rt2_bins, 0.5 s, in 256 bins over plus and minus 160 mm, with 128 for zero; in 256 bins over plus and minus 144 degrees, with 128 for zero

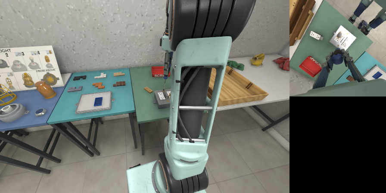R 486 -154 224, -2 -3 -100, -73 68 -1, 31. Base. Camera -2 114 549, 68 -18 -71, -26 -97 0

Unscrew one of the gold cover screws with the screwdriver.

0 128 128 124 128 128 127 213 128 128 128
